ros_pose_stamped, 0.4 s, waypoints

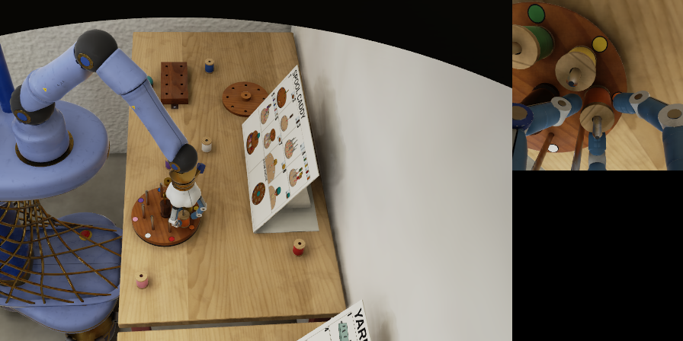R 454 -205 64, 0 1 -100, 49 -87 -1, 35, tips 0 -25 146, 22 13 146, -23 13 146. Base. Camera 482 -1202 1512, 10 62 -78, 100 -7 7
pose: {position: {x: 0.4542, y: -0.2045, z: 0.0642}, orientation: {x: -0.968, y: -0.251, z: 0.000, w: 0.004}}
gripper: {position: 0.0354}
thumb: {thumb_x: 0.0000, thumb_y: -0.0255, thumb_z: 0.1461}
index: {index_x: 0.0224, index_y: 0.0126, index_z: 0.1464}
middle: {middle_x: -0.0226, middle_y: 0.0125, middle_z: 0.1464}
base: {forward: 0.0000, left: 0.0000, turn_left: 0.000}

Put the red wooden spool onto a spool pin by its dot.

pose: {position: {x: 0.4542, y: -0.2045, z: 0.0694}, orientation: {x: -0.968, y: -0.251, z: 0.000, w: 0.004}}
gripper: {position: 0.0385}
thumb: {thumb_x: 0.0000, thumb_y: -0.0264, thumb_z: 0.1461}
index: {index_x: 0.0234, index_y: 0.0131, index_z: 0.1464}
middle: {middle_x: -0.0235, middle_y: 0.0129, middle_z: 0.1464}
base: {forward: 0.0001, left: 0.0000, turn_left: 0.000}
